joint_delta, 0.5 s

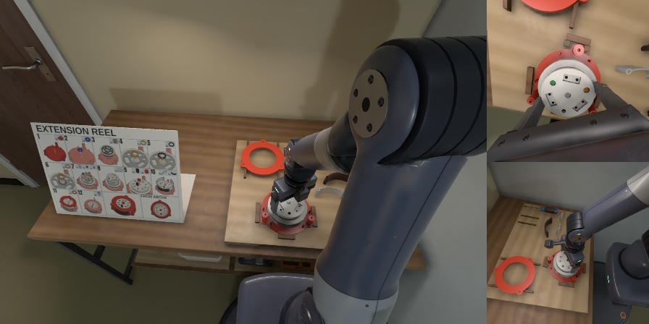R joints -8 26 116 0 38 -22, 374 47 881, 0 0 -100, 51 -86 0, 96. Torso joints 491. Base. Camera 16 159 1511, 62 4 -78, 7 -100 0

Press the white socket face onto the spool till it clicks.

R503502498501496511490 B500500500
